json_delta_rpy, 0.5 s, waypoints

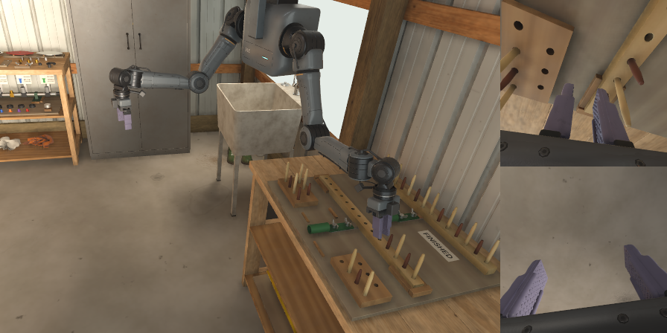R 595 -266 170, 0 0 -100, 0 100 0, 94. L 101 796 146, 1 26 -97, -100 6 0, 26. Base. Camera 984 1277 870, -50 -70 -50, -84 54 9

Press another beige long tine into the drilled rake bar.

{"left": {"position": {"x": 120.5, "y": 7.1, "z": 11.9}, "rotation": {"roll": 0.0, "pitch": -0.2, "yaw": 0.0}}, "base": {"forward": 0.1, "left": 0.0, "turn_left": 0.0}}
